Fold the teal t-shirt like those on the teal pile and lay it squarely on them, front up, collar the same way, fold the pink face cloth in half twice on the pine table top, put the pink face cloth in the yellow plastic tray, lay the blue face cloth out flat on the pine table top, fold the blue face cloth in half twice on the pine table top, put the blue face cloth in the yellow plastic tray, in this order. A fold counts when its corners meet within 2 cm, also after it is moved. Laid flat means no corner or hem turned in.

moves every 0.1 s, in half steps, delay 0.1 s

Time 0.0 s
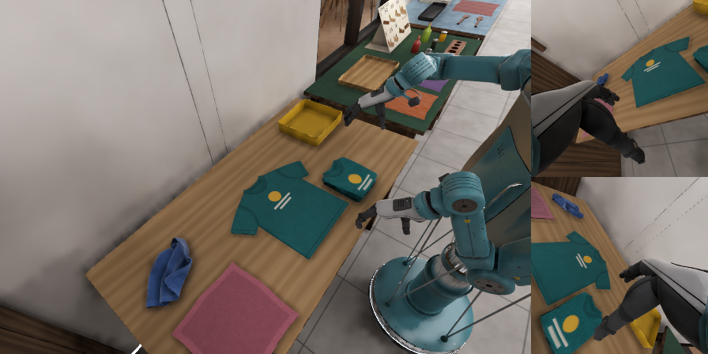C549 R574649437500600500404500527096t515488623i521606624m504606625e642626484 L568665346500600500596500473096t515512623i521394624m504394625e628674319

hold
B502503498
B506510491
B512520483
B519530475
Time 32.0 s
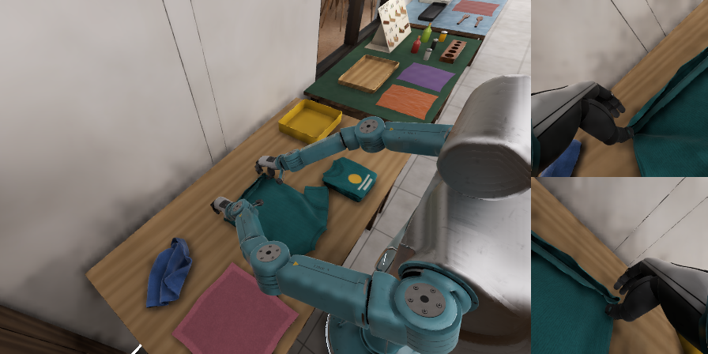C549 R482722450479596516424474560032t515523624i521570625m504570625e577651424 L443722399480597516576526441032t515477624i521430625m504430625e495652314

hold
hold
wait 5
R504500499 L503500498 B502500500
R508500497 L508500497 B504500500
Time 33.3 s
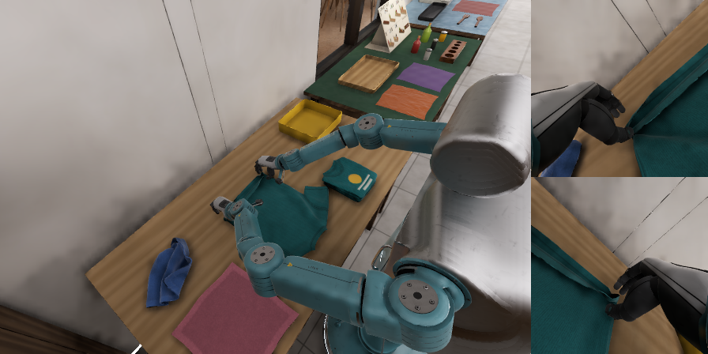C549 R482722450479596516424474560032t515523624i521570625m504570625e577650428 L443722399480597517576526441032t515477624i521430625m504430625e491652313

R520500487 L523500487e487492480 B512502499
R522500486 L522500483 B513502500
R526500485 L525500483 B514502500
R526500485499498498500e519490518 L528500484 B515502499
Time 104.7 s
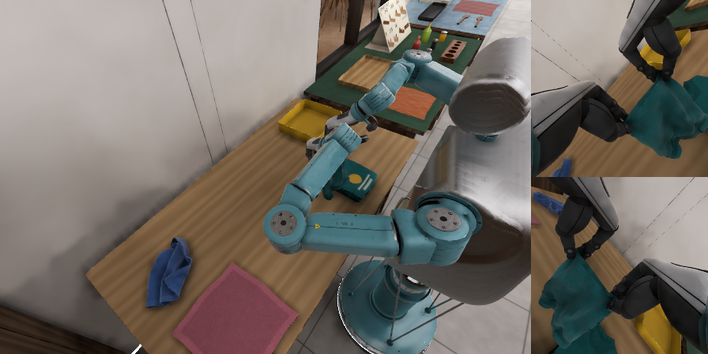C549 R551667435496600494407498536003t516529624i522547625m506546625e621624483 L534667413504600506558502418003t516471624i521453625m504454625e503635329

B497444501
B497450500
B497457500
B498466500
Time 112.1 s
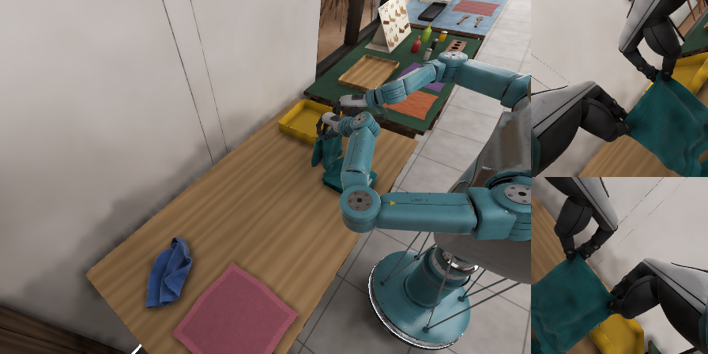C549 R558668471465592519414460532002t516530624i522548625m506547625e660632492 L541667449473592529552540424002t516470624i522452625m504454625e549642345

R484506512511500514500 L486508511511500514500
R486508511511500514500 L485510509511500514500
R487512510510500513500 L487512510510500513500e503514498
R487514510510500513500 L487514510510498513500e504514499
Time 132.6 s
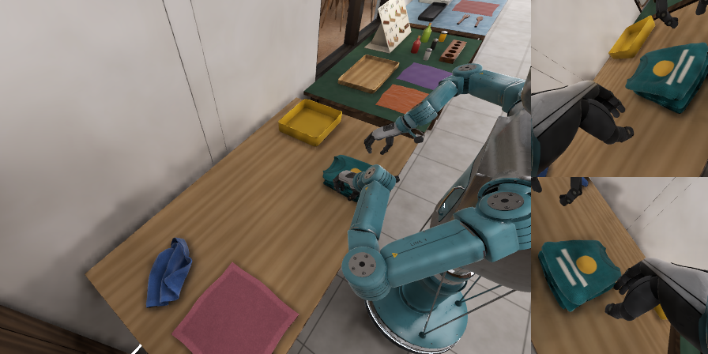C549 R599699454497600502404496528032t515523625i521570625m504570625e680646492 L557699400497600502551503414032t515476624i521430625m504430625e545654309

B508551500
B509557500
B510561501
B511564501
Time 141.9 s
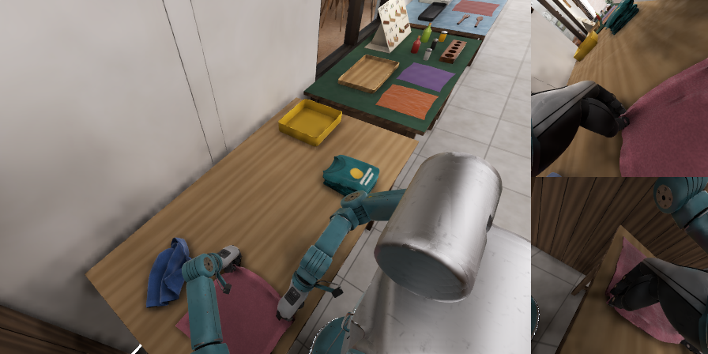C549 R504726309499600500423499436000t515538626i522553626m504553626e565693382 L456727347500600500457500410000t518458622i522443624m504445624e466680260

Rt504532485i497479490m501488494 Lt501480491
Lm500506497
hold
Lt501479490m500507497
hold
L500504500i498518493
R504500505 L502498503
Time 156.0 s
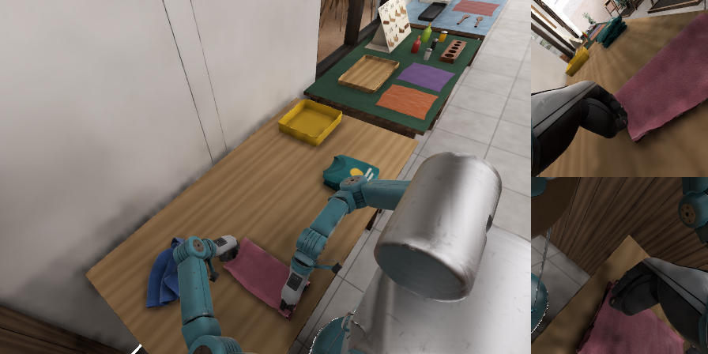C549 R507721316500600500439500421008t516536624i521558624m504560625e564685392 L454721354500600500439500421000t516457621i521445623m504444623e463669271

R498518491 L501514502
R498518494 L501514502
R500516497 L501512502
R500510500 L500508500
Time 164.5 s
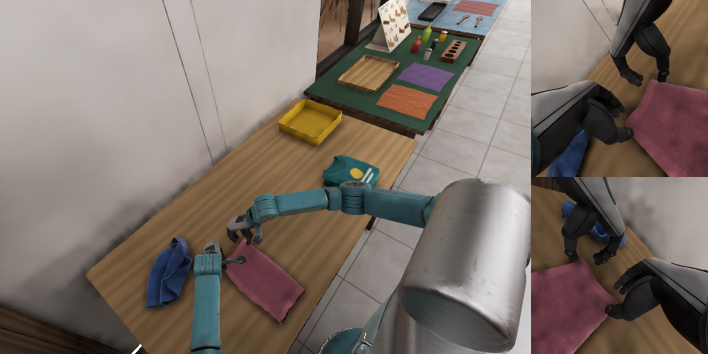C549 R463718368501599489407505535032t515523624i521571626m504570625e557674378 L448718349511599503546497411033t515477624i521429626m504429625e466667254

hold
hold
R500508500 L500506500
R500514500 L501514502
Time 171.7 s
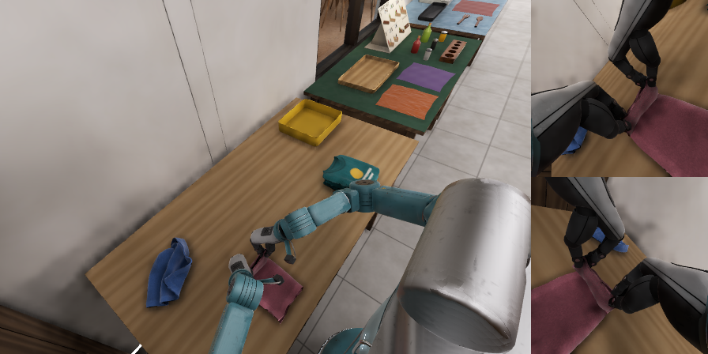C549 R485705348495600493407498535000t515537625i520550625m504550625e568679384 L472705330505600507549503413000t516466625i521451625m504454624e463666235

R527502477 L527502477
R527506477e507504500 L528506474
R526512475 L528512474
R528514474 L529514475
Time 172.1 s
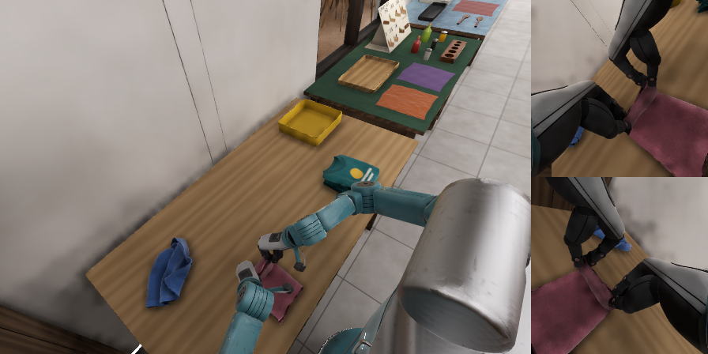C549 R491705343495600493407498535000t515537625i520550625m504550625e570681383 L477705325505600507549504413000t516466625i521451625m504454624e464667231

R527518477 L529518475
R526520478 L527518477
R524520479 L524520479
R523518480 L521520481
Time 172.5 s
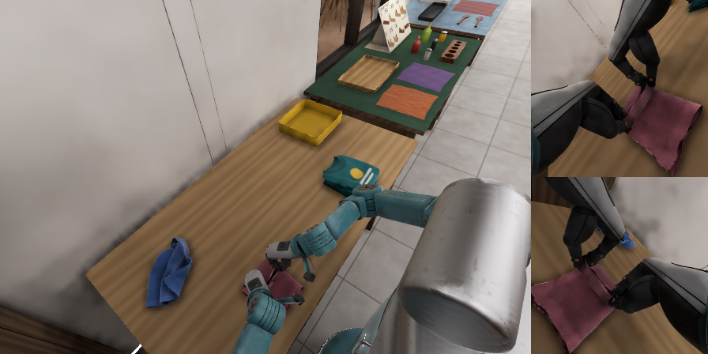C549 R497709338495600493406498535000t515537625i520550625m504550625e572684382 L483709320505600507549503413000t516466625i521451625m504454624e465669227

R519518483 L519518483
R518516484 L519516485
R517516487 L517516487
R517518487 L517516487
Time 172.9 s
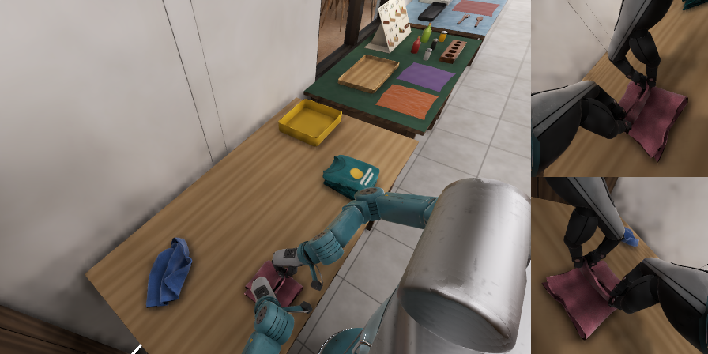C549 R501713334495600493407498535000t515537625i520550625m504550625e574687381 L488713316505600507549503413000t516466625i521451625m504454624e467671225

R515518486 L515518486
R513518487 L515518486
R513518490 L514518489
R513518490 L513518490e504504495
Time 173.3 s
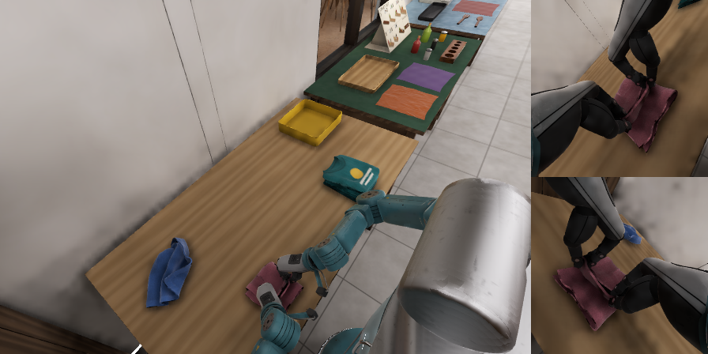C549 R504717331495600493406498535000t515537625i520550625m504550625e576690380 L491717313505600507549503413000t516466625i521451625m504454624e468674222

R511518492e504504499 L510518493
R508518494 L508518494
R505510496 L505512496
R502504499
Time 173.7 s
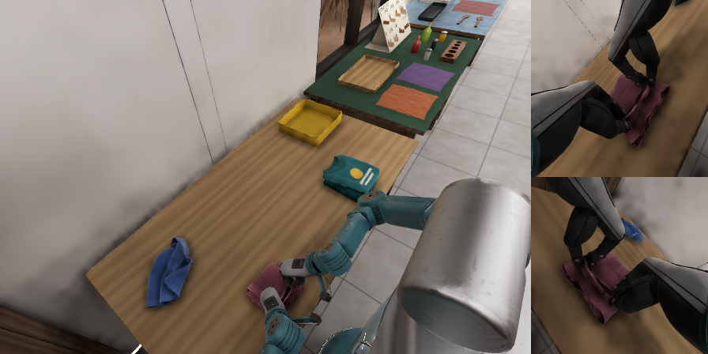C549 R506720330495600493406498535000t515537625i520550625m504550625e578691380 L493721312505600507549503413000t516466625i521451625m504454624e469675221

hold
hold
R503502498 L503500498
R508502494 L508502494
R510502493 L510504493
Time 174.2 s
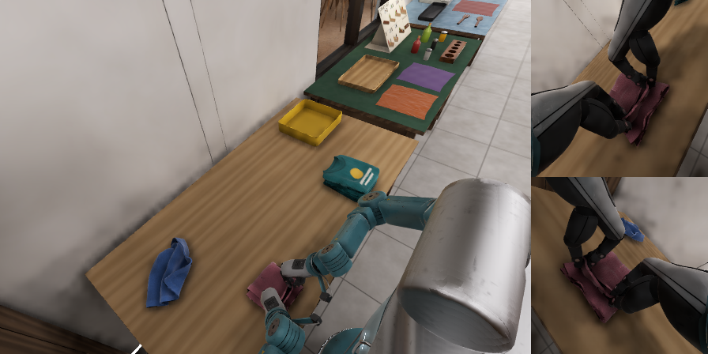C549 R507721330495600493406498535000t515537625i520550625m504550625e578691379 L493721312505600507549503413000t516466625i521451625m504454624e469675221

R508504494 L508504494
R508504494 L508504494
R508502494 L510504493
hold
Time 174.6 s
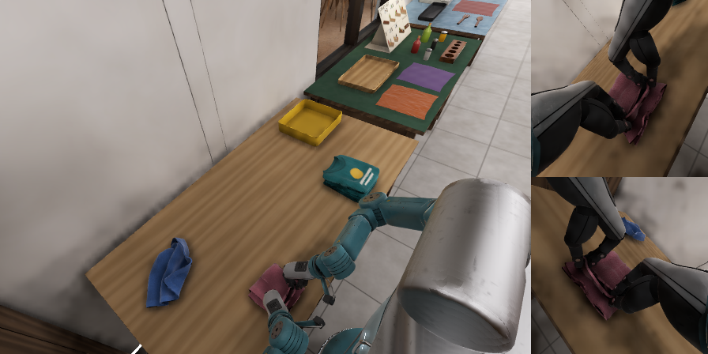C549 R508721328495600493406498535000t515537625i520550625m504550625e579692379 L495721310505600507549503413000t516466625i521451625m504454624e470676220

R502500499
hold
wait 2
Rt503527488i499484492m501494496 Lt502473489i498517492m500504497
Rt501511495i500499498m500505499 Lt500489496i499501498m500492500
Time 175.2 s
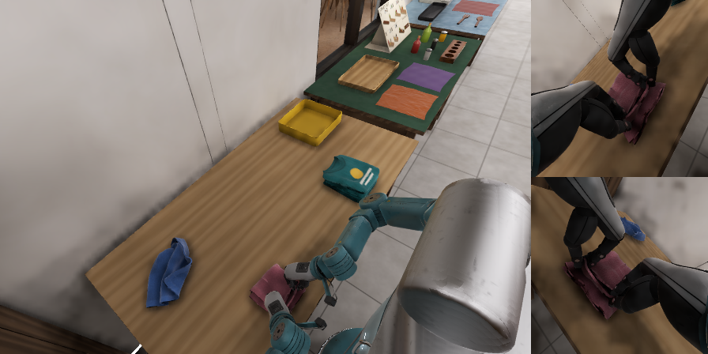C549 R509721328495600493406498535000t515537625i520550625m504550625e579693379 L496722310505600507549503413000t516466625i521451625m504454624e470676220

Rt500492499i501514501m500518501 Lt499506499i500483500m500481501
Rt500484500i501518501m500515500 Lt499513500i500478500m500476502
Rt500482501i500518500m500515501 Lt499516501i500479500m500481501
Rt500489500i500512499m500509500 Lt500510500i500488500m500489500
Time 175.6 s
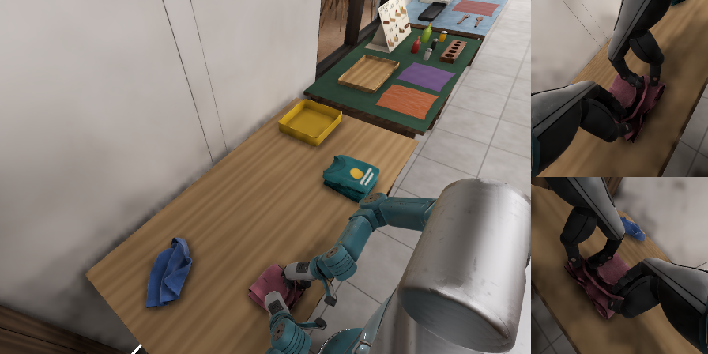C549 R509721328495600493406498535022t515528624i521564626m504565625e579693379 L496722310505600507549503413023t515473624i521434625m504435625e470676220

Rt500496500m500506501 Lt500503500i500496500m500496500
Ri500502500
Rt500501500 Li500501500
Rt500501500
L500498500
hold
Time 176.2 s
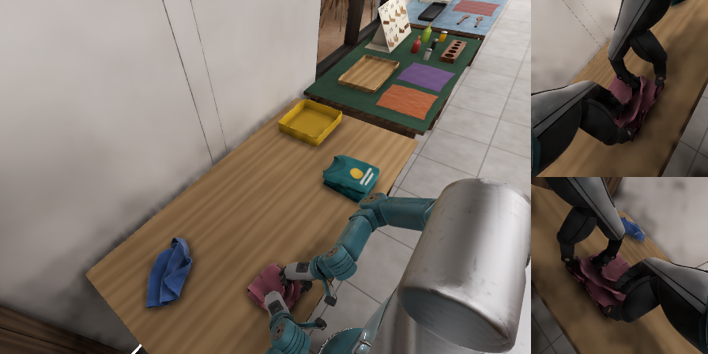C549 R509721328495600493406498535036t515522624i521572625m504572625e579692379 L496722310505600507549503413036t515479624i521428625m504428625e470676220

R500498500 L500498500
L500498500
R500496500 L500496500
R500496500 L500496500
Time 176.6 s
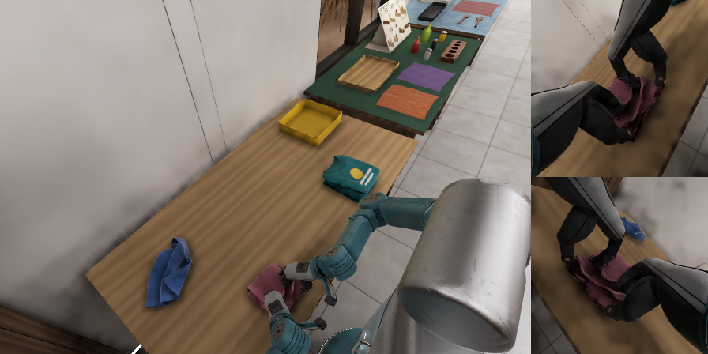C549 R509721328495600493406498535035t515522624i521572625m504572625e579692379 L496721310505600507549503413036t515478624i521428625m504428625e470676220

R500490500 L500492500
R498482501 L498482501
R497474502 L497472502
R497468502 L495468504
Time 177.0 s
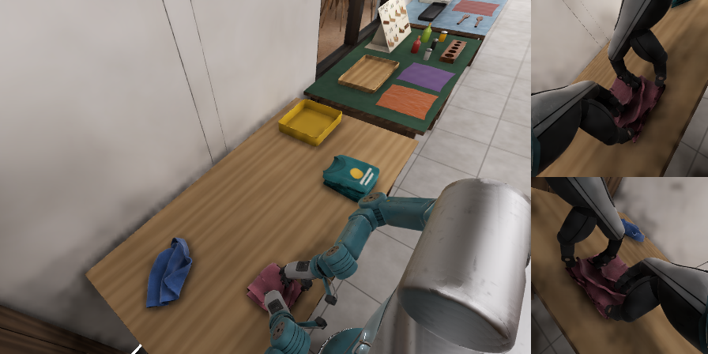C549 R509719328495600493407498535035t515522624i521572625m504572625e578692379 L496719310505600507549503413036t515478624i521428625m504428625e470676220

R494470502 L494470505
R490476507 L492476506
R487482510 L487480510
R484484512 L484484512
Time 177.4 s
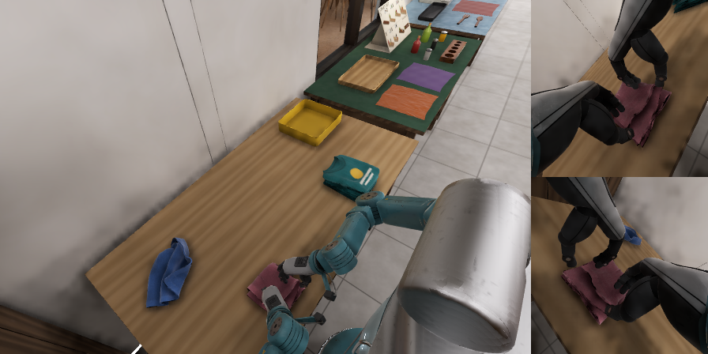C549 R508713329495600493406498535036t515522624i521572625m504572625e575690379 L494713311505600507549503413036t515478624i521428625m504428625e468673222

R479486516 L479486516
R476488518e490482510 L476488518
R473490521 L473492521
R470494523 L470494523e491488512
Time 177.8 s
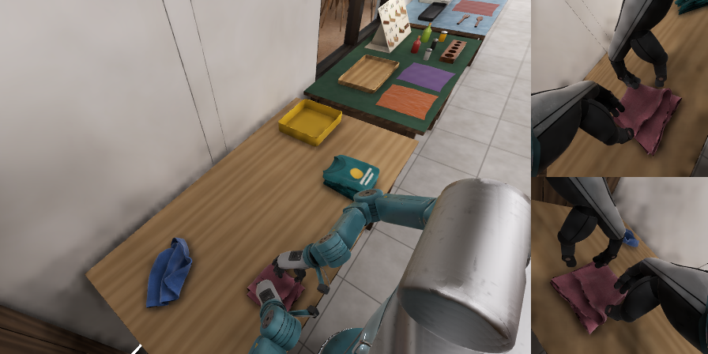C549 R503710332495600493406498535036t515522624i521572625m504572625e573687380 L490710314505600507549503413036t515478624i521428625m504428625e467671224

R476498521 L475496519e493490510
R487498510501500502500 Le498496504
hold
R502500499
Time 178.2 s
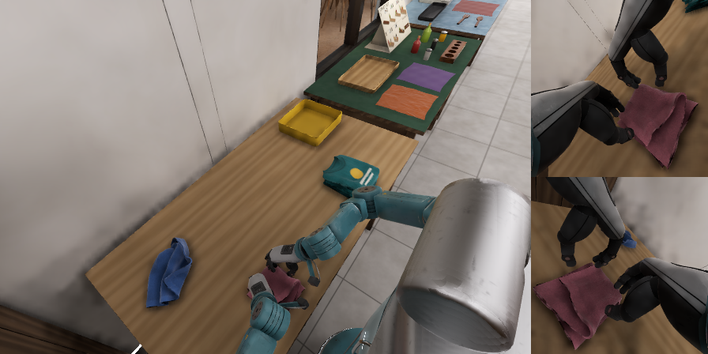C549 R499709336495600493406498535036t515522624i521572625m504572625e572685382 L485709318505600506549503413036t515478624i521428625m504428625e465669226

hold
hold
B499500500
B491502500
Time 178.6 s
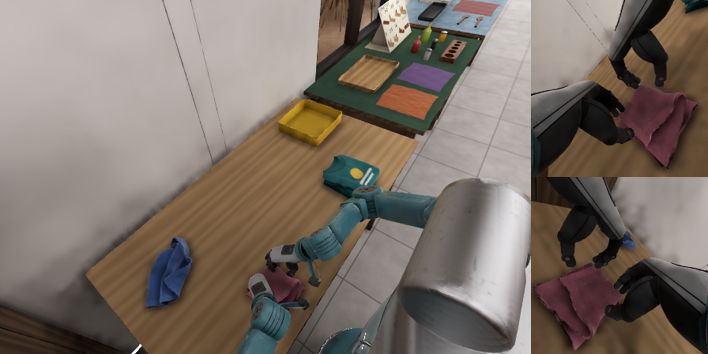C549 R499709336494600493406497535036t515522624i521572625m504572625e572685381 L485709317505600507549503413036t515478624i521428625m504428625e465669226

L500500500 B476505499
B463507499
B459508499
B465507499
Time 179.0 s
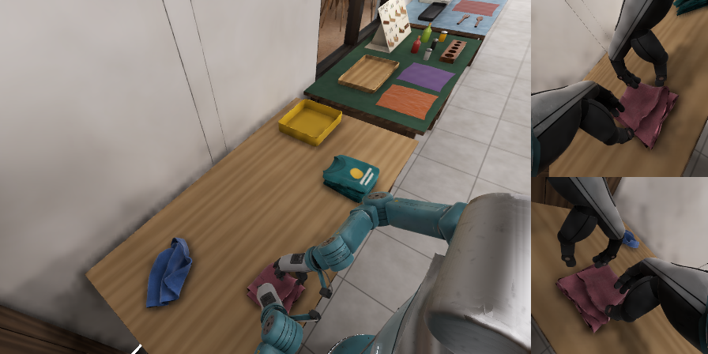C549 R507709327494600493407497536036t515522624i521572625m504572625e579685375 L493709309505600507548503413036t515478624i521428625m504428625e472669219

B479504499
hold
hold
hold
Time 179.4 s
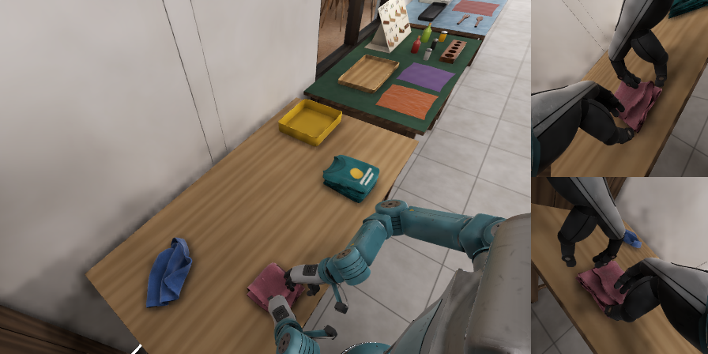C549 R512709321494600493407497536036t515522624i521572625m504572625e586685366 L499709303505600507548503413036t515478624i521428625m504428625e479669211

hold
hold
hold
hold
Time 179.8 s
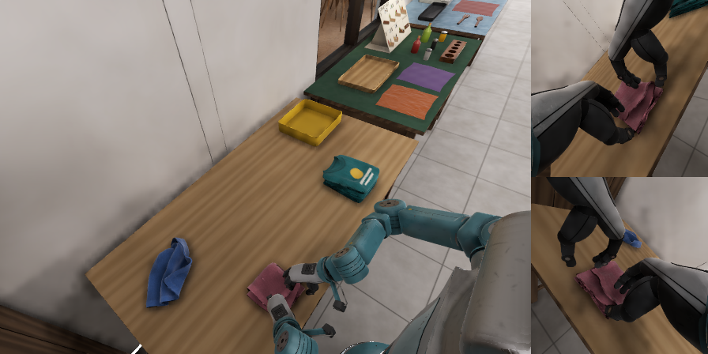C549 R512709321494600493407497536036t515522624i521572625m504572625e585685367 L498709303505600507548503413036t515478624i521428625m504428625e478669211

R500502500506498508500t500495500i500505500m500505500 L500502503505498506500
R503504500513496513500 L498504507509496511500
R503506500515494516500 L499506508511494514500
R501506502515494516500 L499504508509494515500
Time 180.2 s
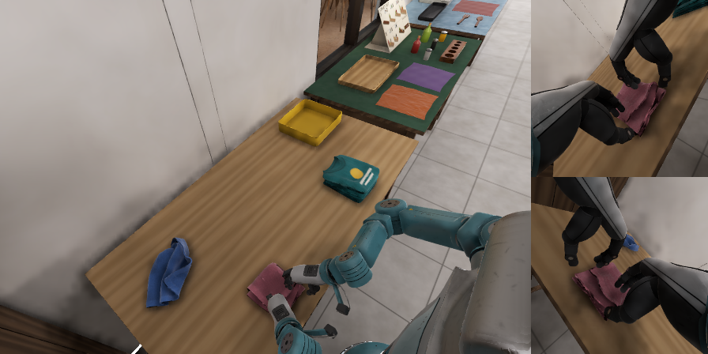C549 R512709322488599499406489534044t515518624i521576625m504577626e587686367 L498709304500599511550509414036t515478624i521428625m504428625e479671211

R503506500515494516500 L498504507509496515500
R503506500515494516500 L496504508511496514500
R500506500515494516500 L499506508511494514500
R500506500515494516500 L499506508511494514500
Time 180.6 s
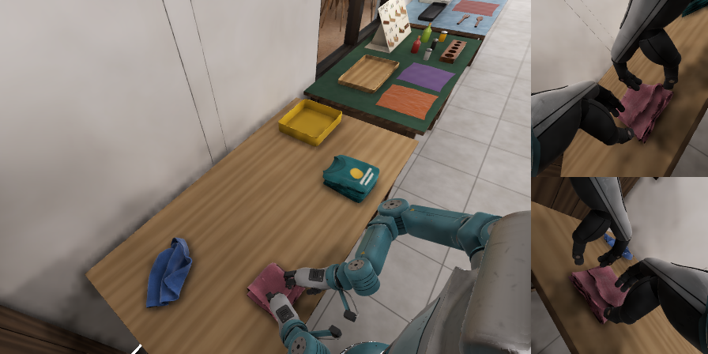C549 R512710322476597509407474527045t515517624i521577625m504577626e590687368 L497710306488598518551521417036t515478624i521428625m504428625e481674212

R501506502517494515500 L499506508511496514500
R503506500517494515500 L498506507511496514500
R503508500517494515500 L498506507513494513500
R501508502517494515500e511502504 L499506508513494513500
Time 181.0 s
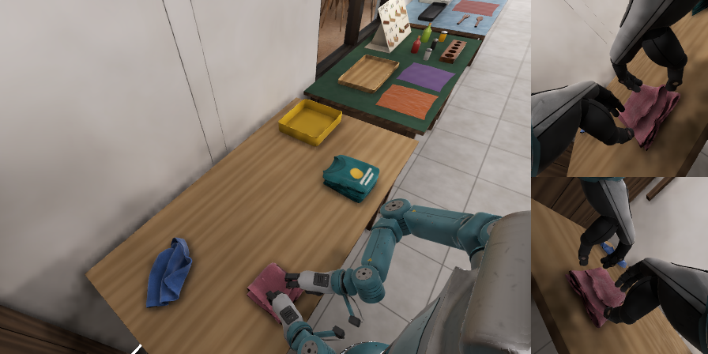C549 R512712323464591519410461519045t515517624i521577625m504577626e593688368 L496711308478594525551534421036t515478624i521428625m504428625e483679212

R500506503517496515500e508500504 L499506508511496514500
R501506502517496515500 L497506510511496514500
R501508502517496515500 L496506508513496513500
R501508502517494515500 L499506508513496513500e510516503
